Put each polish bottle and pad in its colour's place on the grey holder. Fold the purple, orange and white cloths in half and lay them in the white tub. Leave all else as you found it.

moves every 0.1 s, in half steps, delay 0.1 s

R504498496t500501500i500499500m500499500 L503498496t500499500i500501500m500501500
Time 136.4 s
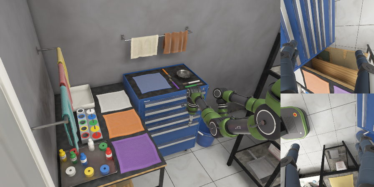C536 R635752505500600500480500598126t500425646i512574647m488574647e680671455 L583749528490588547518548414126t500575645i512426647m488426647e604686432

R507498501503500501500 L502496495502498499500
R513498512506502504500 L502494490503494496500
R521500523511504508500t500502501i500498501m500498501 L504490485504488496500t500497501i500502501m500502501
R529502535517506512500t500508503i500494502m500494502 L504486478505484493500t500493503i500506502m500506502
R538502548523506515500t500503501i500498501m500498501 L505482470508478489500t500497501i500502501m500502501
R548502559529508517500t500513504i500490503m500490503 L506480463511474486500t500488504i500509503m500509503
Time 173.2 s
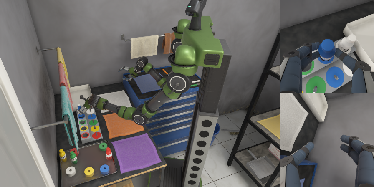C536 R461722623414537534465407514060t500461646i512538647m488538647e570730576 L388754544430571511516500599029t500523645i512477647m488477646e504714487

L501524497
L502526499
L502524499
L504522498
L504518498
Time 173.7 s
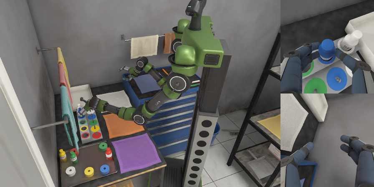C536 R461722623414538534465407514060t500461646i512538647m488538647e570730576 L388759544430571511515500599029t500523645i512477647m488477646e504714487

L504514498
hold
hold
L502498499
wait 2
L502498499t500495499i500506499m500505499
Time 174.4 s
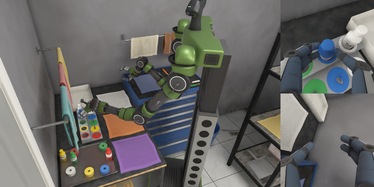C536 R461722623414537534465407514060t500461646i512538647m488538647e570730576 L388762544430571511515500599029t500523645i512477647m488477646e504714487

Lt500501500i500501500m500501500
Lt500502500i500499500m500498500
Lt500502500i500497500m500497500
Lt500503500i500496500m500496500
Lt500506500i500493500m500494500
hold
Lm500496500
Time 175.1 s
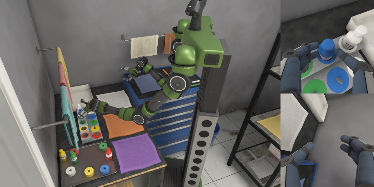C536 R461722623414537534465407514060t500461646i512538647m488538647e570730576 L388762544430571511515500599038t500528645i512473647m488473646e504714487

hold
hold
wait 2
L508490498t500501500m500499500
L516482496t500502500i500499499m500498500
L527470495
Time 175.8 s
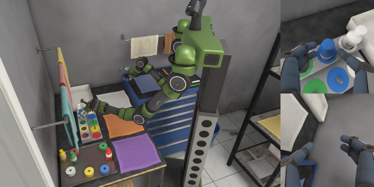C536 R461722623414537534465407514060t500461646i512538647m488538647e570730576 L388761544430571511515500599046t500532645i512469647m488469646e504714487

L537458493t500503501i500497500m500497501
L547444492m500498500
L555436486501498502500t500503500i500497500m500497500
L562438467501496502500
L561450443500492500500t500501500i500499500
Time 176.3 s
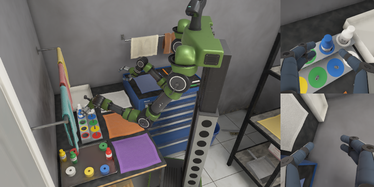C536 R461722623414537534465407514060t500461646i512538647m488538647e570730576 L397751542430570511515500599053t500536645i512466647m488466647e511719485

L553468418500488500500
L544484401500484500500
L539496391500484500500
L538498389500484500500
L536500390500484500500
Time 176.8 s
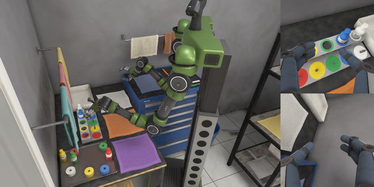C536 R461722623414537533465407514060t500461646i512538647m488538647e570730576 L407746524429570504506500600054t500536646i512465647m488465647e524725477

L536500390500482500500
L536500390500482500500
L538500389500482500500
L536498390500482500500
L536500390500482500500
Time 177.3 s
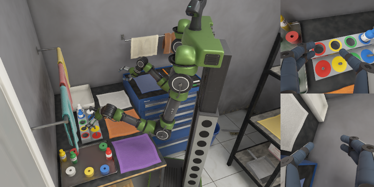C536 R461722623414537533465407514060t500461646i512538647m488538647e570730576 L414746500429570496494499600054t500536646i512465647m488465647e536728470

L529502389499480498500
L520504389499478498500
L502506389500474500500
L485510391500472500500
L474512390500468500500
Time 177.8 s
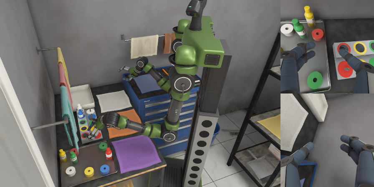C536 R461722623414537534465407514060t500461646i512538647m488538647e570730576 L418747477431571486479499598054t500536646i512465647m488465647e544729467

L468514393498468501500
L467518398498470501500
L466524410498474501500
L463532431500482500500
L464540455500490500500
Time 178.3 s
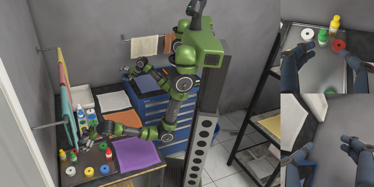C536 R461722623414537534465407514060t500461646i512538647m488538647e570730576 L411751455435571472459499591054t500536646i512465647m488465647e539729466

L469538473
L477532485
L487518491
hold
hold
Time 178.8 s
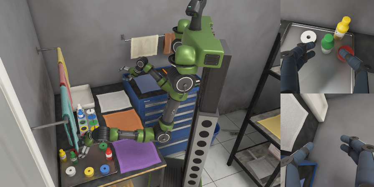C536 R461722623414538534465407514060t500461646i512538647m488538647e570730576 L405758450436571470456499590054t500536646i512465647m488465647e534728464

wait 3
L501500502
hold
hold
L503498501
hold
L503498501
hold
L500500500t500499500i500501500m500501500
L494506496
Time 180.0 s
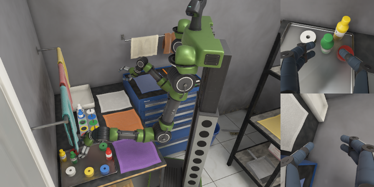C536 R461722623414537534465407514060t500461646i512538647m488538647e570730576 L405759450436571470457499590054t500536646i512465647m488465647e533728464

L487514493500498500500
L481520489t500496499i500503499m500503499
L476524488t500499500i500501500m500501500
L479522488497500499500t500496500i500503500m500503500
L484518490t500501500i500500501m500500501
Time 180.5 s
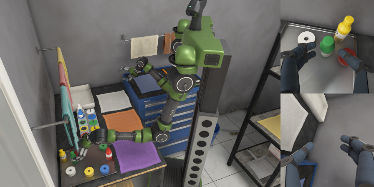C536 R461722623414537534465407514060t500461646i512538647m488538647e570730576 L401762449437571469456499590050t500534645i512467646m488467646e530727464

hold
L496502497500500500500i500499500
hold
hold
L503500501
Lt500492500i500509500m500509500
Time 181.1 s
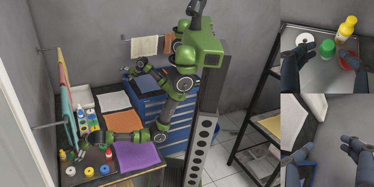C536 R461722623414537534465407514060t500461646i512538647m488538647e570730576 L399764448437571469456500590051t500535645i512467647m488467647e528727463

Lt500488500i500512500m500512500
hold
Lt500496499i500503499m500504499
Lt500493498i500506498m500506498
Lt500488496i500509497m500510497
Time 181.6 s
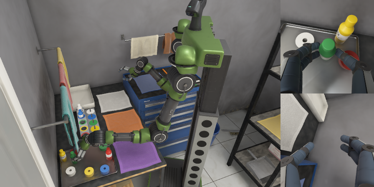C536 R461722623414537534465407514060t500461646i512538647m488538647e570730576 L399765448437571469456500590032t500525645i512476647m488476647e528727463

hold
Lt500488497i500510498
Lm500510498
hold
Li500510497m500510497
hold
L502496499
L502488499
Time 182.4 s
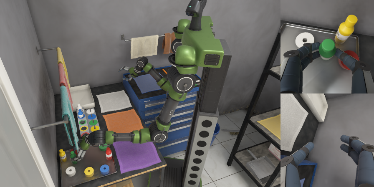C536 R461722623414537534465407514060t500461646i512538647m488538647e570730576 L399765448437571469456500590029t500523645i512477646m488478647e528727463

L503476501
L503458501
L503446505500502500500
L510442524500508500500
L519446546500516500500
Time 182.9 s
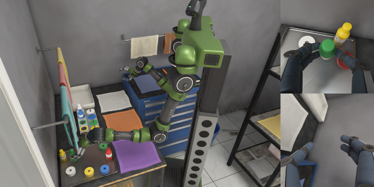C536 R461722623414537534465407514060t500461646i512538647m488538647e570730576 L400758448437571469456500590029t500524645i512478646m488478647e528727463

L531460574500526500500
L538472593500532500500
L540480605500536500500
L536484607500536500500
L517488610501532502500
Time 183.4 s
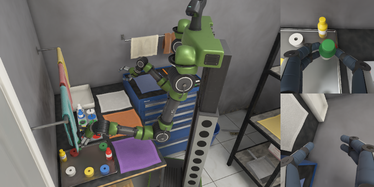C536 R461722623414537534465407514060t500461646i512538647m488538647e570730576 L406751465432571482475501597029t500524645i512478646m488478647e532728465

L499492610501528502500
L483496614500524500500
L476496613502522499500
L472496613502522499500
L473496612502522499500
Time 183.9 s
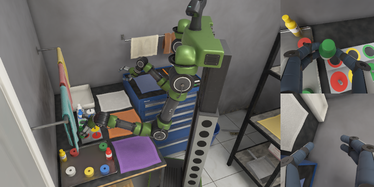C536 R461722623414538534465407514060t500461646i512538647m488538647e570730576 L404750489430571495494501600029t500524645i512478646m488478647e530727468

L473494612500522500500
L474496609500520500500
L476496604501518502500
L478496594501518502500
L480496584501514502500
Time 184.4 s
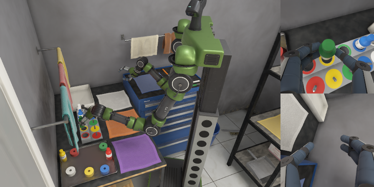C536 R461722623414538534465407514060t500461646i512538647m488538647e570730576 L398749513430571505508500600029t500524645i512478646m488478647e520724473

L483498573500512500500
L485506559
L488512544
L494520528
L496518515
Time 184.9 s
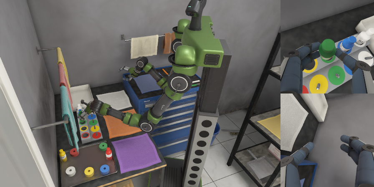C536 R461722623414538534465407514060t500461646i512538647m488538647e570730576 L394751527430571510515501599029t500524645i512478646m488478647e514721478

L500514504
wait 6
L504498498
hold
hold
L504500498500502500500
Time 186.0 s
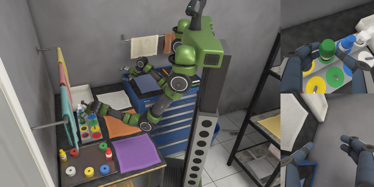C536 R461722623414537534465407514060t500461646i512538647m488538647e570730576 L394753528430571510515501599029t500524645i512478646m488478647e513721479

L504506498
L504512498503502501500
L504520498
L503524496
L504528498500500500500
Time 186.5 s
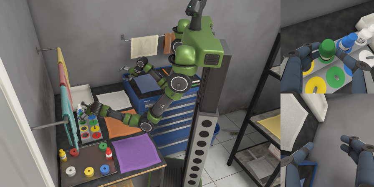C536 R461722623414537534465407514060t500461646i512538647m488538647e570730576 L394756528430571511516500599029t500524645i512478646m488478647e513721479

L502526499
L502524499
L502520499
L502514499
hold
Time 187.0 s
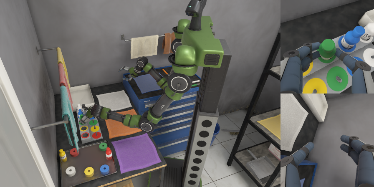C536 R461722623414537534465407514060t500461646i512538647m488538647e570730576 L394761527430571511516500599029t500524645i512478646m488478647e513721479

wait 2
Lt500491497i500507498m500507498
Lt500497499i500502499m500502499
Lt500501500i500499500m500499500
Lt500502500i500498500m500498500
L502498499t500503500i500497500m500497500
Lt500504500i500496500m500496500
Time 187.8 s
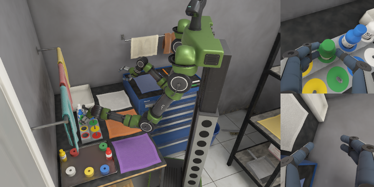C536 R461722623414537534465407514060t500461646i512538647m488538647e570730576 L394762527430571511516500599032t500525645i512476646m488476647e513721479

Lt500506500i500494500m500494500
Lm500495500
hold
hold
hold
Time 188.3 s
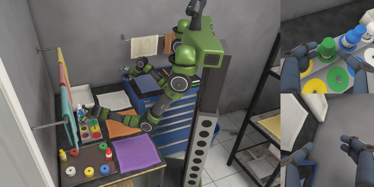C536 R461722623414537534465407514060t500461646i512538647m488538647e570730576 L394762528430571511516500599045t500532645i512469646m488469647e513721479

hold
L508492498t500501500i500499500m500499500
L516484496t500502500i500498500m500498500
L526474494
L535462494t500503500i500497500m500497500
L545452491
L552442487t500502500i500497500m500497500
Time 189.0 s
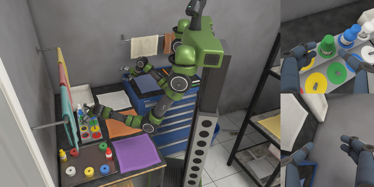C536 R461722623414537534465407514060t500461646i512538647m488538647e570730576 L398758527430571511516500599050t500534645i512467646m488467647e517722478

L556446469500494500500i500498500m500498500
L554454446499490503500
L545476421499482503500
L535492404499480503500
L527504397501476502500
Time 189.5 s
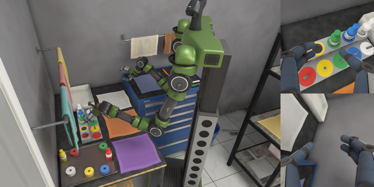C536 R461722623414537534465407514060t500461646i512538647m488538647e570730576 L409749517429570507510500600053t500535645i512465646m488465647e527726474

L522508393499476503500
L522510393499476503500
L524512392499476503500
L525510393500476504500
L523510394500474504500
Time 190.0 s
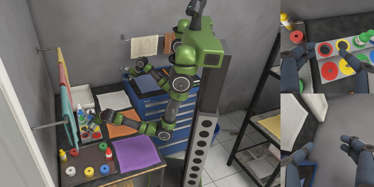C536 R461722623414537534465407514060t500461646i512538647m488538647e570730576 L413751494428569495493500600053t500535645i512465646m488465647e538729469

L512512395498474505500
L497512396497472504500
L470512405497472504500
L444514416497472504500
L426512425498472505500
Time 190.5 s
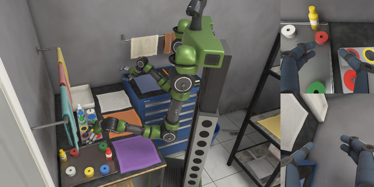C536 R461722623414537534465407514060t500461646i512538647m488538647e570730576 L413753473428567480474500596053t500535645i512465646m488465647e544729467

L420514430498472505500
L423516436499476503500
L427518445499482503500
L436522454
L444522465
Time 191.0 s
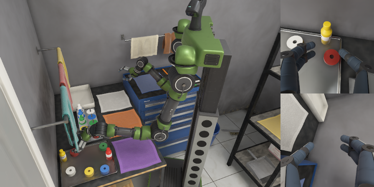C536 R461722623414538534465407514060t500461646i512538647m488538647e570730576 L396757459431565468458500591053t500535645i512465646m488465647e530727466

L456518475
L468514485
L481506489
hold
hold
